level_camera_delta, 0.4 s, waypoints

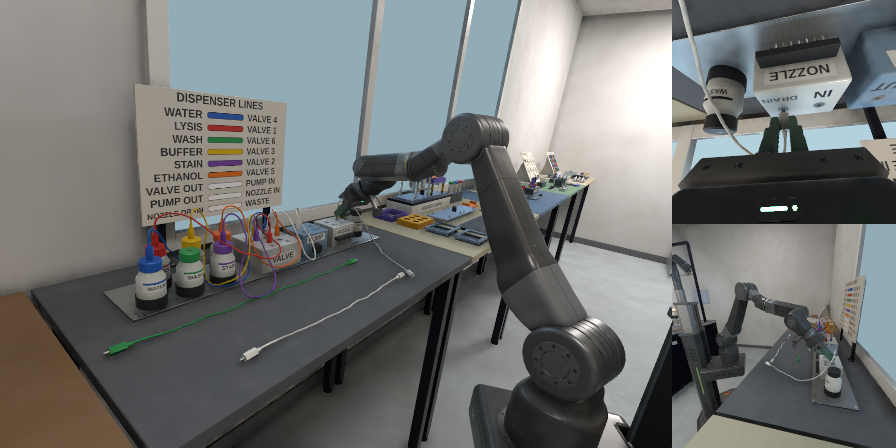R 42 305 1197, -50 71 50, -70 0 -71, 14. Base. Camera 410, 3 28 96, 100 -9 0

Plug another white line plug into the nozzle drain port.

R500516500498500498487 B500500500
